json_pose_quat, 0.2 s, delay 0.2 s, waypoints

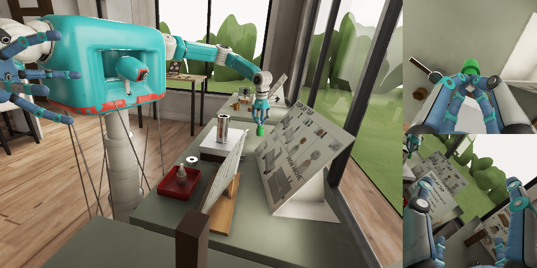R 355 -340 381, 70 71 -7, 71 -70 -4, 126, tips 0 -73 123, 72 0 123, 0 72 123, -72 0 123. L 494 475 118, 9 6 -99, 100 1 9, 4, tips 0 9 123, 7 0 123, 0 -9 124, -11 0 123. Base. Camera 754 -510 439, -49 79 -38, 84 54 4
{"right": {"position": [0.355, -0.340, 0.381], "rotation": [0.275, -0.680, -0.271, -0.624], "gripper": 0.126, "thumb": [0.000, -0.073, 0.123], "index": [0.072, 0.000, 0.123], "middle": [0.000, 0.072, 0.123], "ring": [-0.072, 0.000, 0.123]}, "left": {"position": [0.494, 0.475, 0.118], "rotation": [0.012, 0.703, 0.710, 0.051], "gripper": 0.004, "thumb": [0.000, 0.009, 0.123], "index": [0.007, 0.000, 0.123], "middle": [0.000, -0.009, 0.124], "ring": [-0.011, 0.000, 0.123]}, "base": [0.000, 0.000, 0.000]}

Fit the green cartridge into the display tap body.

{"right": {"position": [0.356, -0.341, 0.381]}, "left": {"position": [0.470, 0.400, 0.188], "rotation": [0.080, 0.662, 0.733, 0.134], "gripper": 0.000, "thumb": [0.000, -0.008, 0.112], "index": [-0.017, 0.000, 0.106], "middle": [0.000, 0.015, 0.106], "ring": [0.011, 0.000, 0.108]}}
